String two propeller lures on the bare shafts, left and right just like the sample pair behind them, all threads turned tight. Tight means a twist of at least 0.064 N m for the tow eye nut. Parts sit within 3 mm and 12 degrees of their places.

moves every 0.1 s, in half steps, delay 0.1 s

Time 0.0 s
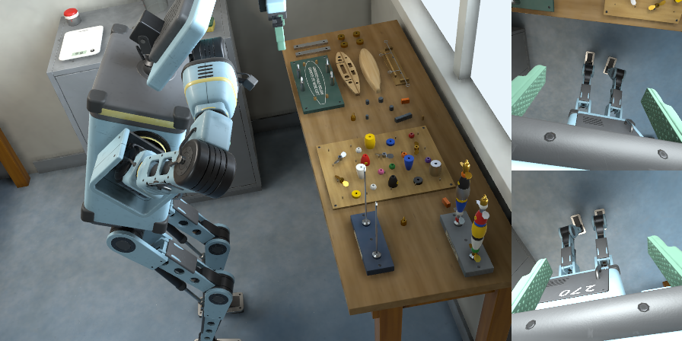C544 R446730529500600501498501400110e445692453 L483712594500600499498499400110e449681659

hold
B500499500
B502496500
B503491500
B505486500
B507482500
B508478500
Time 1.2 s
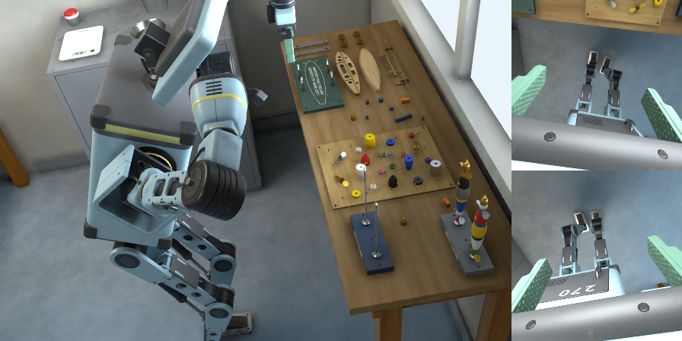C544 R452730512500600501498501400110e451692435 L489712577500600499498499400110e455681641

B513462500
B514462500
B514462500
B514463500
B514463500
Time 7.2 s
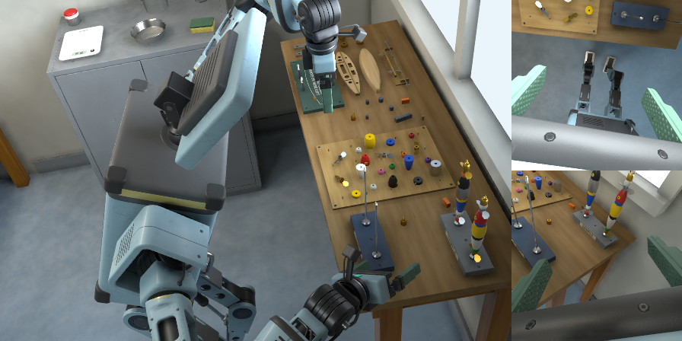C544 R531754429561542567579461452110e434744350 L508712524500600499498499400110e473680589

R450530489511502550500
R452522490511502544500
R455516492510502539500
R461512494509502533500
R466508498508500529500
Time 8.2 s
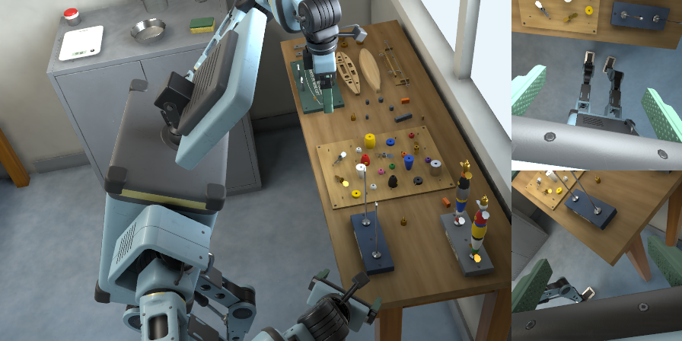C544 R511763426530559575582524448110e426738349 L508712524500600499498499400110e473680589

hold
hold
R499500502
L498500496497500500500
L496502489493498502500
L495504483489496504500
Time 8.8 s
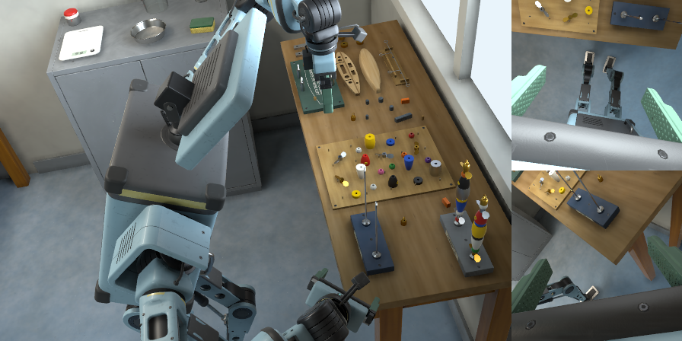C544 R511763426529559575582526448110e426737349 L508712524500600499498499400110e473680590

L492504478486494504500
L490502471482494506500
L487500464478492508500
L484500459473490512500e503510510
L482496455469488513500
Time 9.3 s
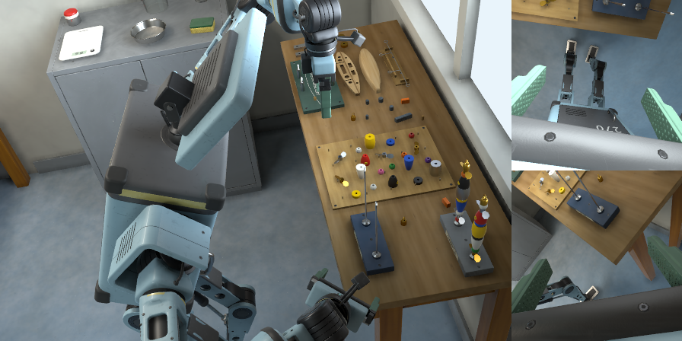C544 R511763426529559575582526448110e426737349 L505713517495599484504485401110e475683591

L477490451466484517500
L476484447464482520500
L475478444463480524500e504516514
L474468443459478529500e503516515
L474458443458476533500e503520518
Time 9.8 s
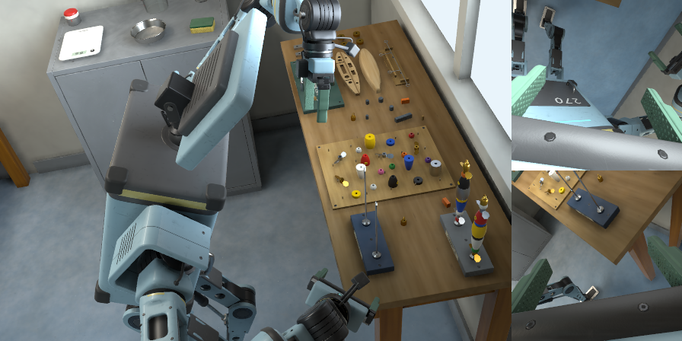C544 R511763426529559575582526448110e426738349 L499709504483587454524458412110e476687595

L476450447457476538500e505524519
L479440453455474543500e505526522
L482430458454472551500
L490420464455470556500
R500502500499500502500 L500416474456470562500
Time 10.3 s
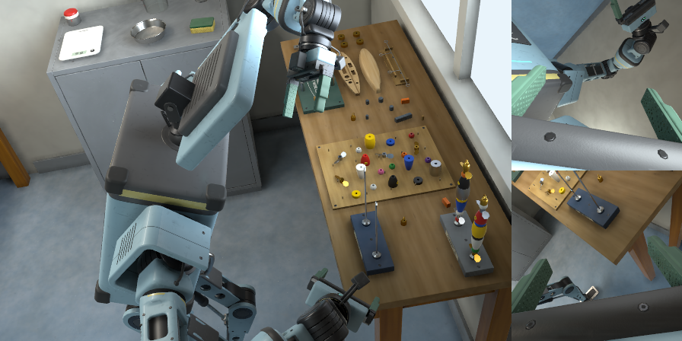C544 R511763426529559575582525448110e426737349 L492694491471553420561446442110e477693600

L510412485456470565500
L521410496457470570500
R500500500 L532410508457472576500
L545416521458474582500
L558426531460474583500
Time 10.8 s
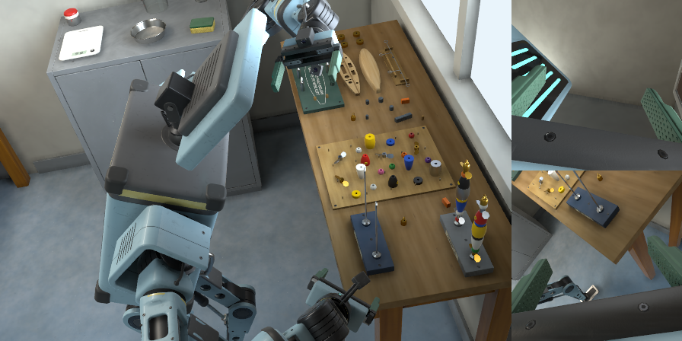C544 R511763426529560575581526448110e427738349 L496671488479501402597484480110e478701606

L567438541460476586500
L575454550459478587500
L583470559459478590500
L587488564460480591500
L587508567462480590500
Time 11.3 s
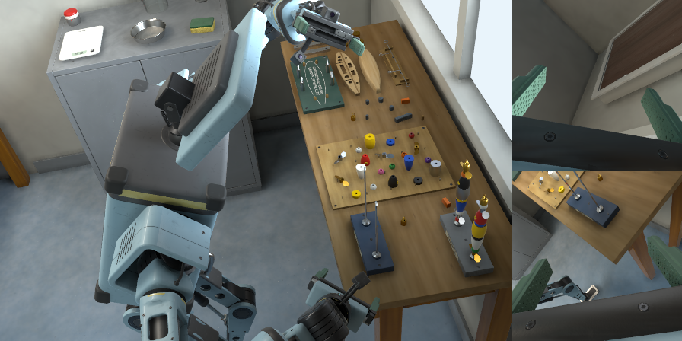C544 R511763426529560575581526448110e427738349 L514656499517464408581558492110e476709613

L583528569463480588500
L578548570465480589500e488528521
L569566570465480589500
L558582569466478588500
L544594566468478585500e485524519
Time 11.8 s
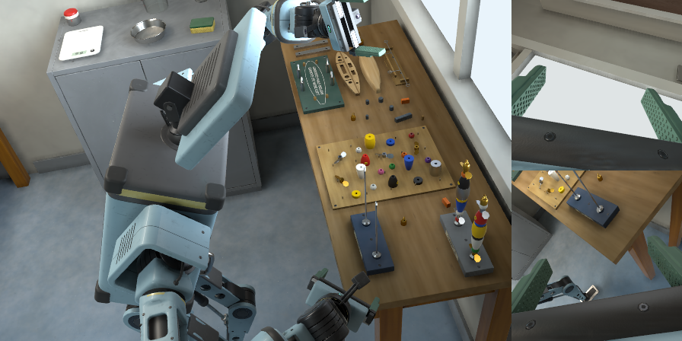C544 R511763426529559575581526448110e426737349 L536665517562471427514596474110e472716619

L530600565471478582500e483522518
L515608561475476580500e483520518
L501610557477476577500e483516515
L488614554480474573500e482518516
L473608553484474572500e482518516
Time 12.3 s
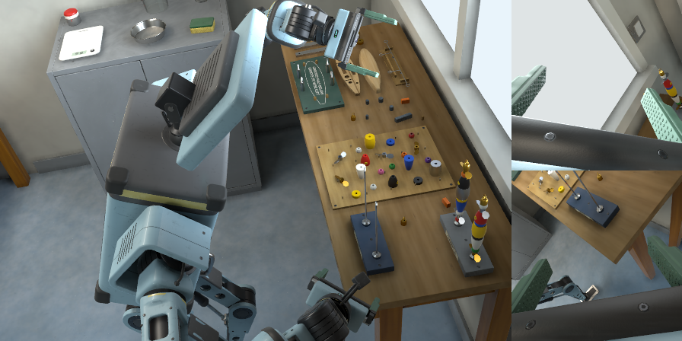C544 R511763426529560575581526448110e427738349 L543693534583513445454572448110e468722624

L463606550486474568500e483518515
L453600547490474564500e486516512
L447594544495474560500e484514513
L439584544498476557500e484508510
L436572541500476551500e484508510
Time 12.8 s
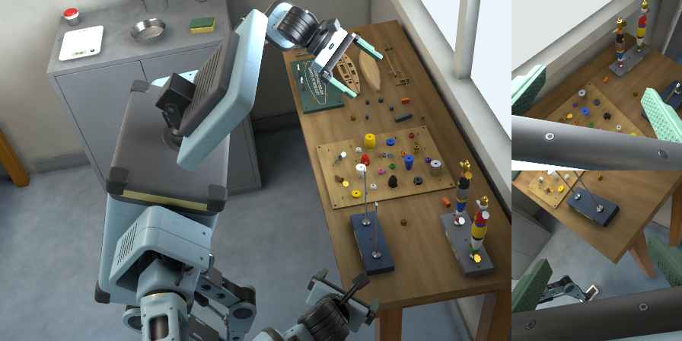C544 R511763426529560575581526448110e427738349 L533721547572557461437531429110e463727628

L435568540503478548500e487514510
L437554537504480544500e487510510
L439550535504482539500e487506507
L441540535507482533500e487506507
L445534530508484532500e492510507
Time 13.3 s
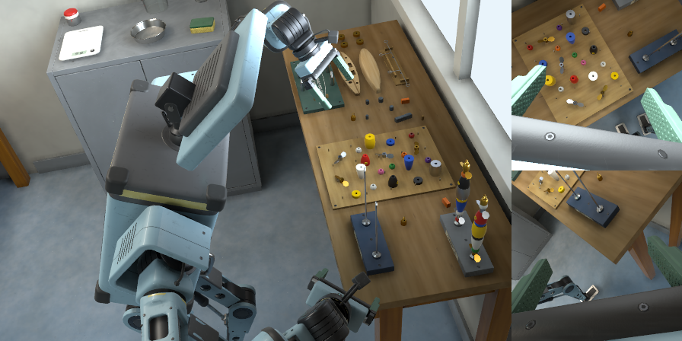C544 R511763426529560575581526448110e427738349 L516738558548584475445507417110e458729631

L450528527506486528500
L457522525507490523500
L463516521508492519500
L469512516506492515500
L477510513504494511500
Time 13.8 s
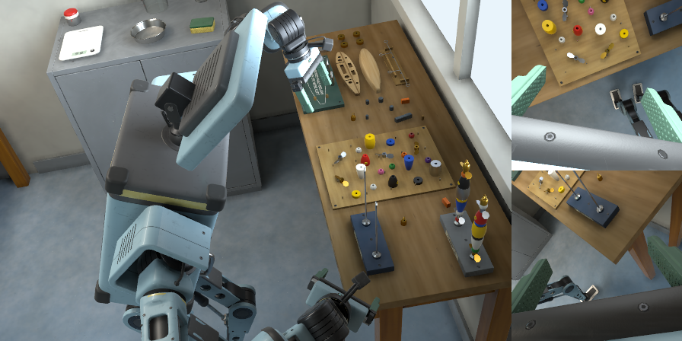C544 R511763426529560575581526448110e427738349 L504745565529594486454501411110e456730632

L484506510503496510500
L492504507
hold
L500500500
hold
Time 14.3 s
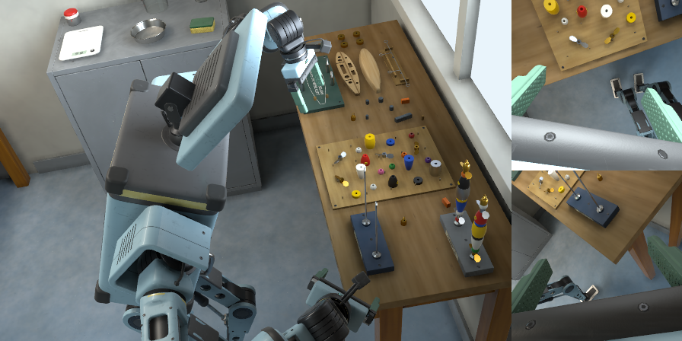C544 R511763426529560575581526448110e427738349 L500746568523597489457500410110e455730633

hold
L521516506500498497460
L543532514498494493460
L562548521497492490460
L574556526497490488460
L582560529497490485460
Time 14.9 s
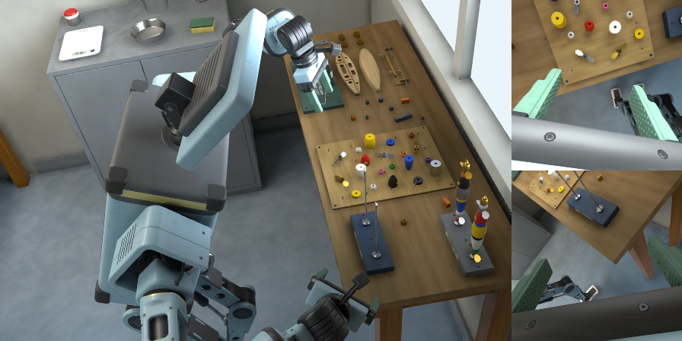C544 R511763426529560575581526448110e427738349 L510754571529595488461500408070e454733634

L583560528497490485464
L583562528497490485500
L583562528497490485500
L582562529497490485500
L581560526497490485500
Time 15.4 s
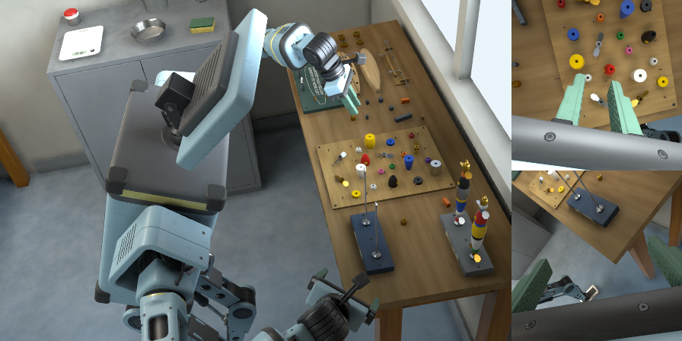C544 R511763426529560575581526448110e427738349 L532770578542590488470501404027e454740634

L583560528497488485500
L583560528497488485500
L581560526497490485500
L581558526497490485500
L577554525497490485500
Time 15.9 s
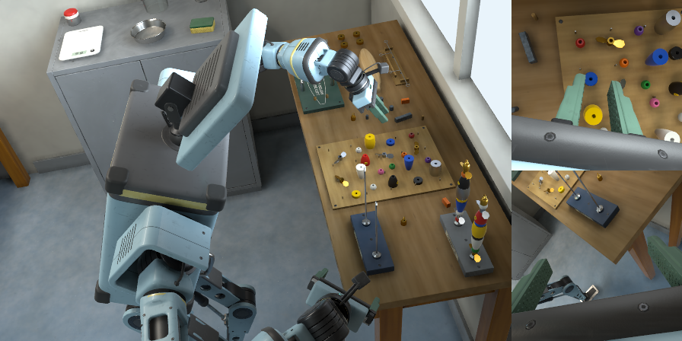C544 R511763426529560575581526448110e427738349 L555786585554584490480501402027e459748630

L568550524498492486500
L553538517499494489500
L537526512499496492500e514508488
L519512505498496496500
hold
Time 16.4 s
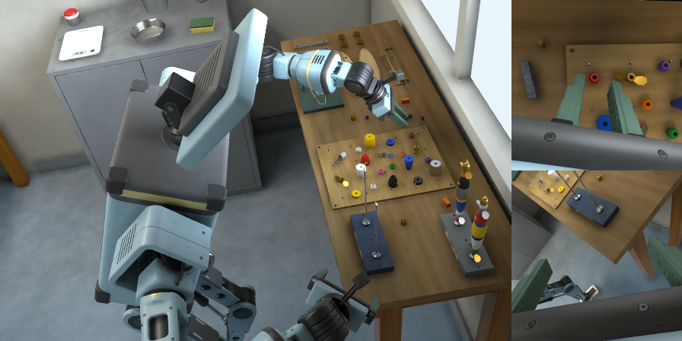C544 R511763426529560575581526448110e427738349 L569796590562578492486501401027e464754625

hold
hold
L514518498
L528538494
L528548494
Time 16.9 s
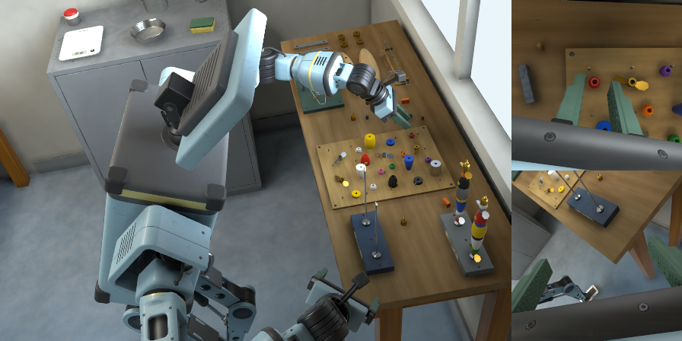C544 R510763426529560575581526448110e427738349 L571799589562578492487500401027e465754624

L518542497
L508536499
L503530500
L500516500501502498500
hold
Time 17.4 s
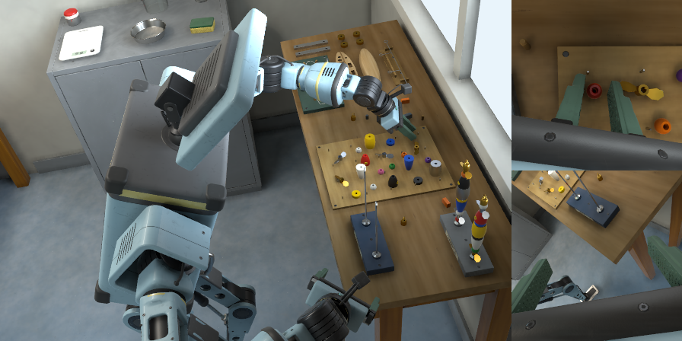C544 R511763426529560575581526448110e427738349 L575809588562578492487500401027e469759620

L500500500500500500500
hold
L500500500500500500496
hold
L500500500500500500496
hold
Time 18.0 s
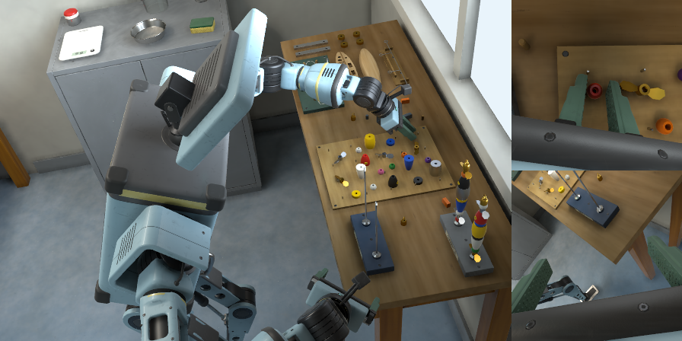C544 R511763426529560575581526448110e427738349 L575809588563578492486500401019e469759620

L500500500500500500496
hold
L500500500500500500496
hold
L500496500
L498474499
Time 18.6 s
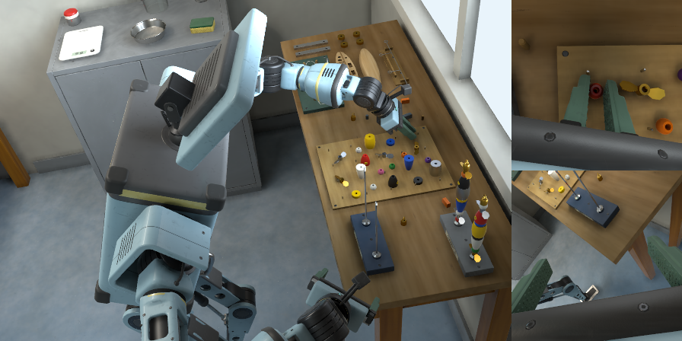C544 R511763426529560575581526448110e427738349 L575809588562578492487500401017e469759620

L496450492
L485438468
L471440441500502500500
L460442425500504500500e501480506
L458440418e506478502
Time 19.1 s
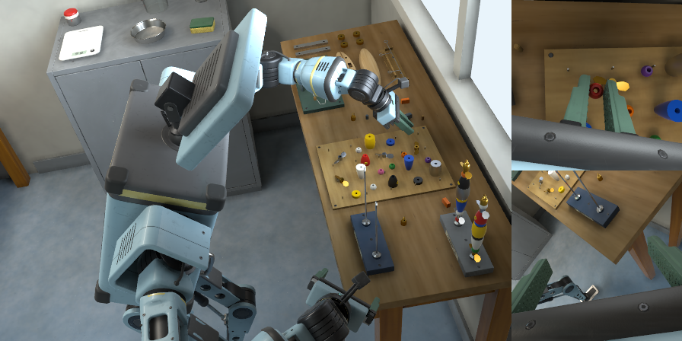C544 R511763426529560575581526448110e427738349 L570796580563578491486500401017e468756622

L458442415499504502500
L456444414499504502500
L458442415500504500500
L456442414500504500500
L456442414499504502500
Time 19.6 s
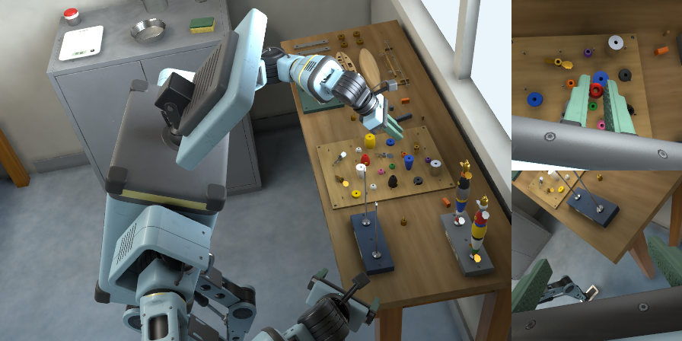C544 R511763426529560575581526448110e427738349 L558780557562577489482500402017e472752620

L456442414499504502500e539478470
L458442415500504500500
L458442415500504500500
L456440414500504500500
L456440414500504500500
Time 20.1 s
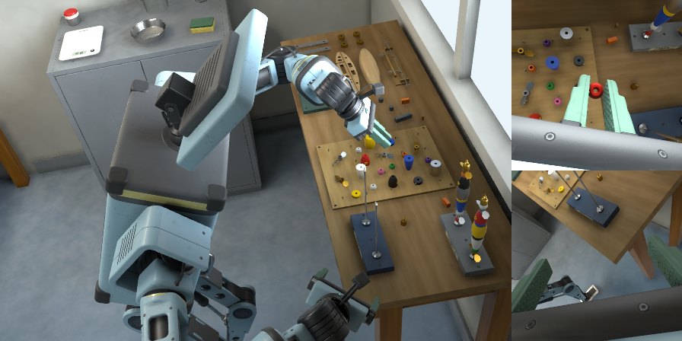C544 R511763426529560575581526448110e427738349 L545764535562578487479500402017e482747611

L456442414500504500500
L455444415500504500500e545460431
L456452417500504500500e539460432
L458460421500504500500e535466431
L467478435e526476444
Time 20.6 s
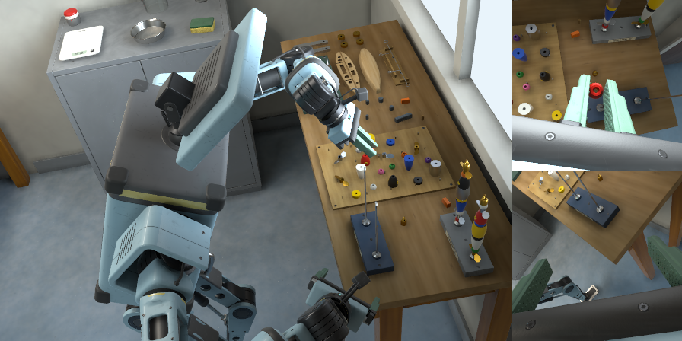C544 R511763426529560575581526448110e427738349 L533750512561578484475500403017e494738594

L478490457500502500500e515476466
L489498478e506484487
hold
hold
hold
hold
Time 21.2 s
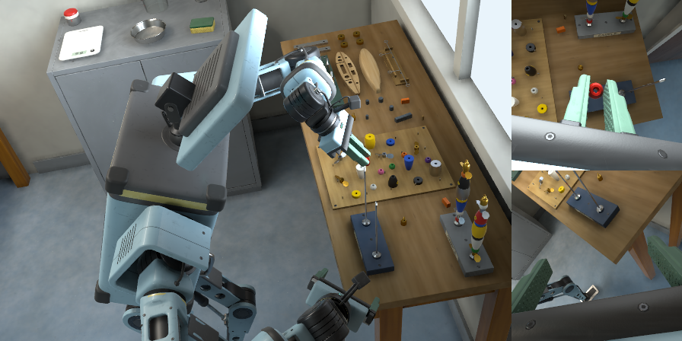C544 R511763426529560575581526448110e427738349 L528748504561578484474500403017e498733585

hold
L500512503
L500524503
L502530501
L500532500
L500540500
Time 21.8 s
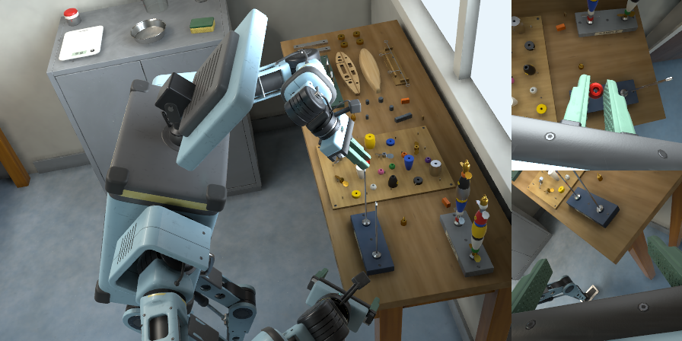C544 R511763426529560575581526448110e427738349 L529752505561578484474500403017e497736586

L500554500
L500570500
L500586500
L499592502e487546513
L499594502
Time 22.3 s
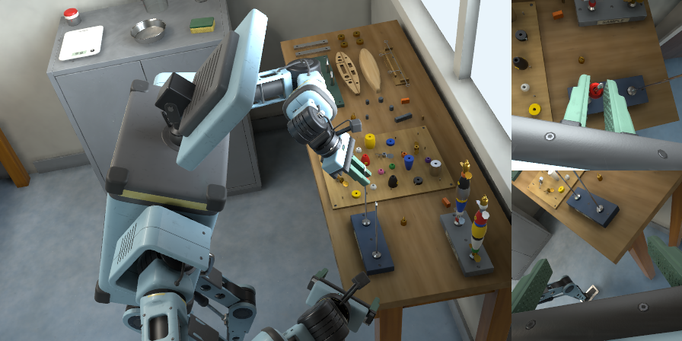C544 R511763426529560575581526448110e427738349 L529768505561578484474500403017e496746588

L500590500500502500500
L500592500
L500586500
L500580500e486538504
L500562500e490526503
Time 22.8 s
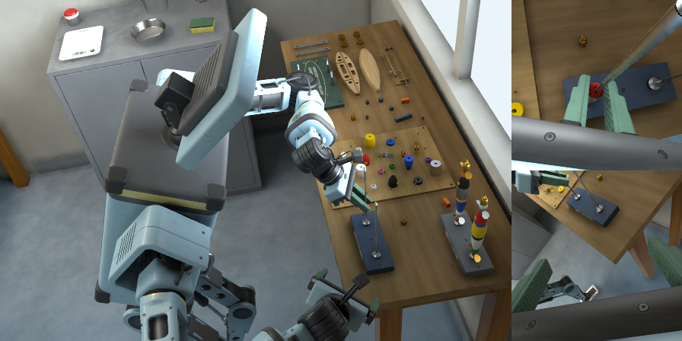C544 R511763426529560575581526448110e427738349 L529793505561578484474500403017e492759590

L500542500e493518502
L498520499
L500506500
hold
hold
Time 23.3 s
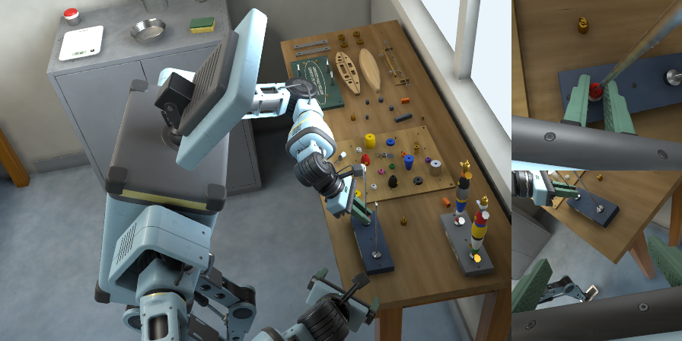C544 R511763426529560575581526448110e427738349 L529802505561578484474500403017e490763590

L500500500500500500510
L500500500500500500509
hold
hold
L494498501
L477488507
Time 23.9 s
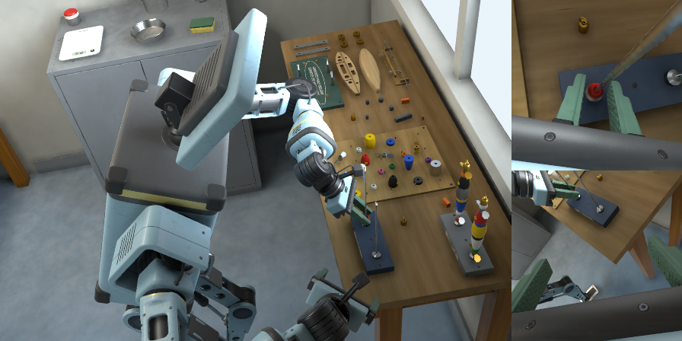C544 R511763426529560575581526448110e427738349 L529802505561578484474500403026e490763590

L459476519
L469468549500502500500
L490466577e466468578
L516470592500504500500e453460591
L531474596499506502500e442462589
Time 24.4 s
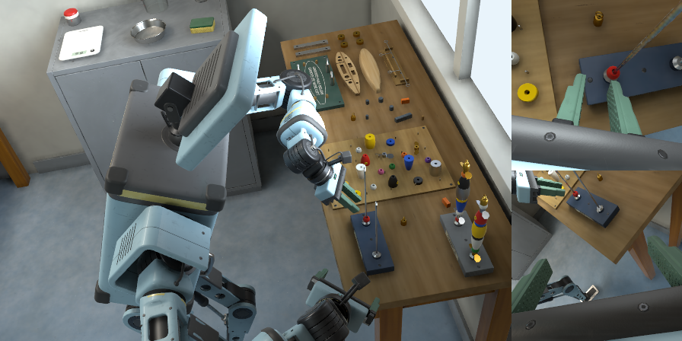C544 R511763426529559575581526448110e427738349 L523796514561578483473500404026e486760601

L538480600499506502500e434464586
L540484601500504500500e432466576
L540492601500504500500e432472563
L540500601500506500500e434474554
L539510602500506500500
